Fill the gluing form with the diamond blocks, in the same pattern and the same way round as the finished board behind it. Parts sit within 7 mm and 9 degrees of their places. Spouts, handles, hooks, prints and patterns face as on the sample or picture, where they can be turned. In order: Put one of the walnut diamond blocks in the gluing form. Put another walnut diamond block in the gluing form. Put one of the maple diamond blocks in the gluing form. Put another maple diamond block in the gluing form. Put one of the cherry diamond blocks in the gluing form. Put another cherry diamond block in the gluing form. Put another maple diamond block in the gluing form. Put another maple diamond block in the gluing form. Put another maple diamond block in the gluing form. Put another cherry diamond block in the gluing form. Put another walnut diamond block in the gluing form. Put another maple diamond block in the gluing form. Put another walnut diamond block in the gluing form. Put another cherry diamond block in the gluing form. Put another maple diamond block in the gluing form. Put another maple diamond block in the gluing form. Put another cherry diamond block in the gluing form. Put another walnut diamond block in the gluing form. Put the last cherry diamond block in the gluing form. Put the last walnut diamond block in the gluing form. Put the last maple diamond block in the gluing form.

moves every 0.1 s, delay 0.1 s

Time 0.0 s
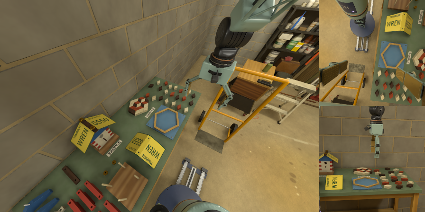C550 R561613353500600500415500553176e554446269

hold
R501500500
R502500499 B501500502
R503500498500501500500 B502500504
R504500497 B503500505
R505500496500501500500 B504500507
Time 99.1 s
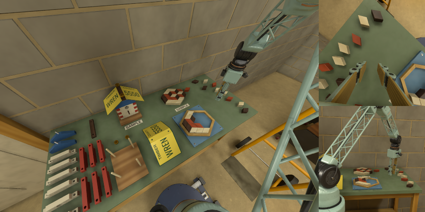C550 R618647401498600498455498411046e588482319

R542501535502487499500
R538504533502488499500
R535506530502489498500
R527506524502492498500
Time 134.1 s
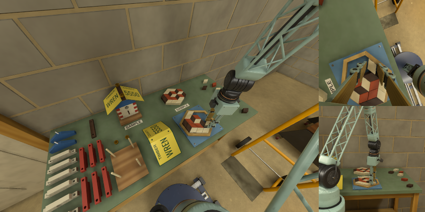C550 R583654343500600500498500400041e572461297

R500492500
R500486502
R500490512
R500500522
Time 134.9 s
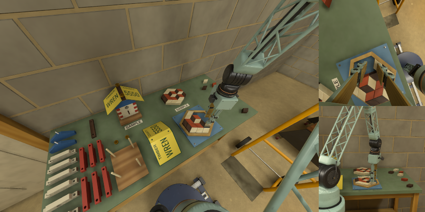C550 R583652349500600499497499400040e571462298

R492503488
R492503487
R495503491
R498503497
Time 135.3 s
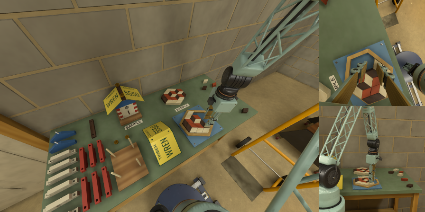C550 R580652345500600500498500400040e569460297

hold
hold
R499495499
R500489501501501500506
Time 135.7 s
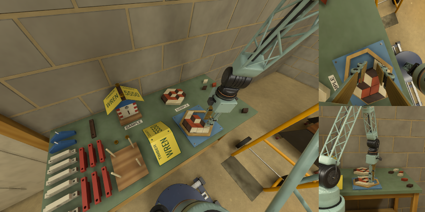C550 R580652344500600500498500400040e569460296

R506489508
R512493519500500500500
R518498529
R523499537
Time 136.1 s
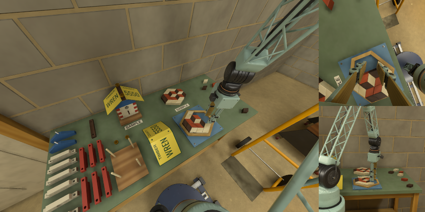C550 R583648350500600500497500400046e569459294

R527500543
R528500546
R529501547501499499500
R529501548
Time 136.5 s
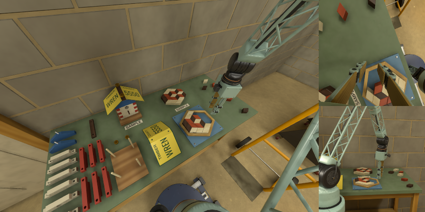C550 R595647369499600499497499400046e576465303

R529501548
R530501548
R529500548
R529500548
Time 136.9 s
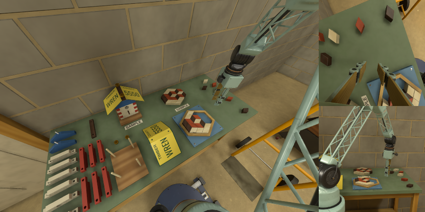C550 R606647387499600498498498400046e583475314

R529501547503499499500
R530502547
R529501548
R528502548
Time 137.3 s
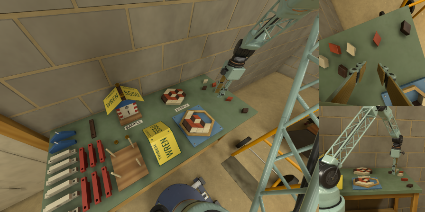C550 R621647410499600499499498400046e590487324

R527504544
R525505539
R519506530
R514506522
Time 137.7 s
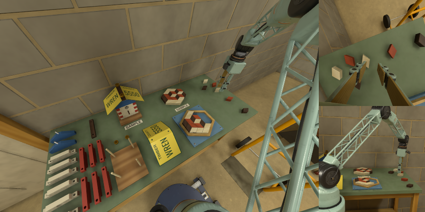C550 R632649428499600498499498400046e596501334

R508506514502499499500
R504504508
R501502503
hold
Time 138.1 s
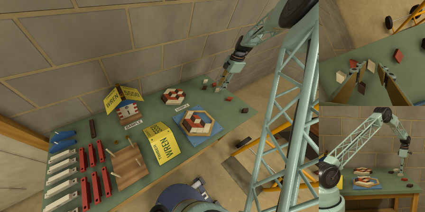C550 R635651433499600499500499400046e599508338

R500499500501500499500
hold
hold
R499512501
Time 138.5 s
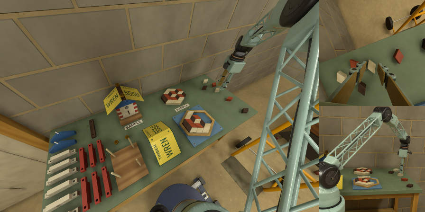C550 R635651433500600500500500400046e598507338

R498522501500501500479
R499519500
R500506499
R500501500
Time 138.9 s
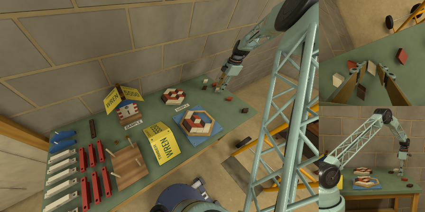C550 R635657434500600500499500400040e599510340

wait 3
R500502500500500500490
R500500500
R500493500
R499484499
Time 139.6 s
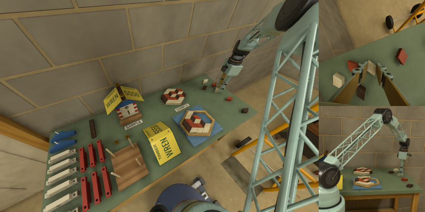C550 R635657434500600500499500400033e599510340

R495477495
R490477489
R482481479
R475486470
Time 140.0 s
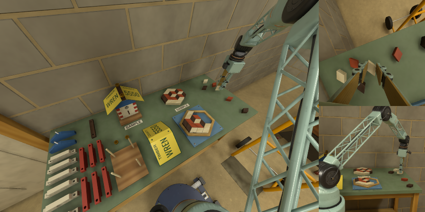C550 R632649431500600501499501400033e597503336

R469491463
R465495459
R463498457
R463499457
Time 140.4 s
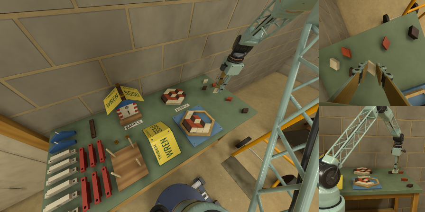C550 R620645416501600502499502400033e588488326

R464500457
R463500457498501501500
R464499457
R463500457
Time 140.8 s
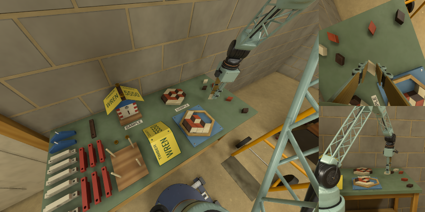C550 R603644397501600502498502400033e579476315

R464500458497500502500
R464500458
R467501461
R470502466
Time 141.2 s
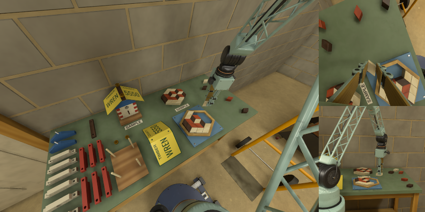C550 R590644381501600502498502400033e571467306

R477502473
R483502480
R490503488
R495502494
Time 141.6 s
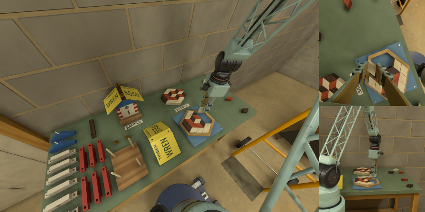C550 R577645366501600501498501400033e565462300

hold
R499500500
hold
hold
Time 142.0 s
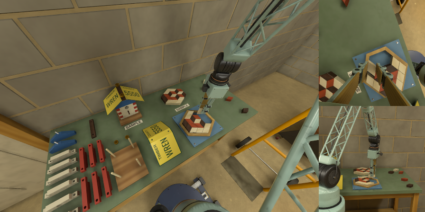C550 R575646364500600500498500400033e565462300

hold
R500506500500501500500
R501512500
R501513500
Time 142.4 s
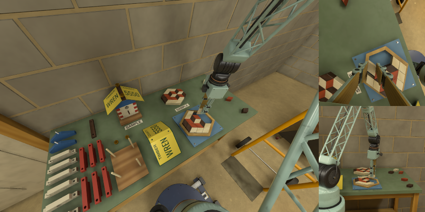C550 R575647364500600500497500400033e565463301

R500509498
R499508499
R500509500
R500509500
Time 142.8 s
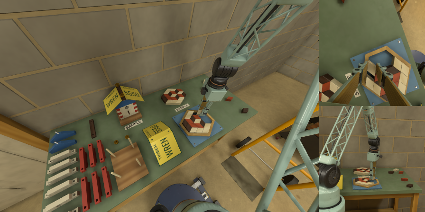C550 R575651364500600500497500400033e566465305

R500507500500500500510
R500504500500500500507
hold
hold
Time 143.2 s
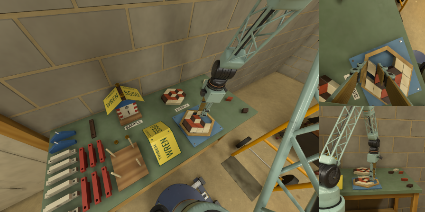C550 R576654364500600500497500400043e566467307

R500499501
R500492501
R499486502
R496490512
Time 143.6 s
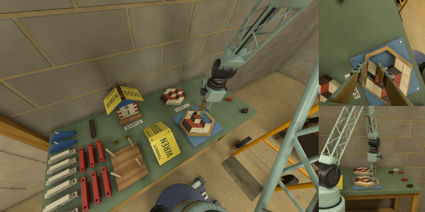C550 R575652364500600500497500400040e566466306

R494501522
R495506517
R497505505
R494503500
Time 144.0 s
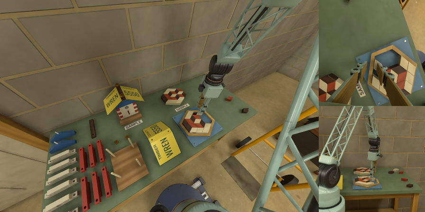C550 R574652371500600499497499400040e564468308

R488503500
R482503500
R481503499
R487503499
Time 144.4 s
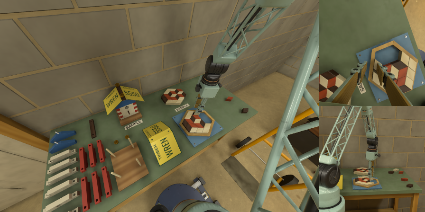C550 R568652371500600499497499400040e561468309

hold
hold
hold
R499495499
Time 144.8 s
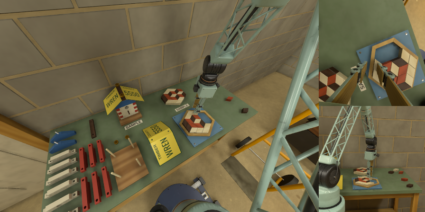C550 R566652371500600499497499400040e560467309

R501489500501501500506
R509488503
R520494508501502500500
R531498513500503500500
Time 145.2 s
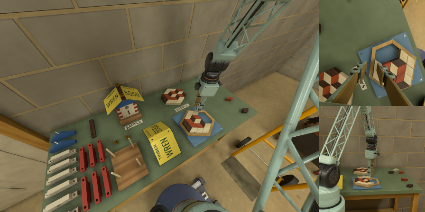C550 R569648372500600500496500400045e560465306

R539499516500503500500
R545500519500503500500
R548500520500504500500
R549500521500505499500
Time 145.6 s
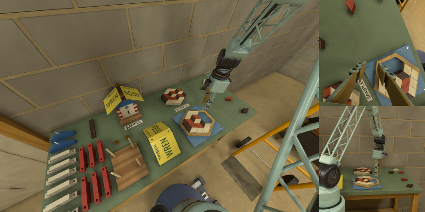C550 R586647379499600500491500400046e570468309

R549501521501504498500
R549500521501504498500
R550500521501504498500
R550501521501504498500
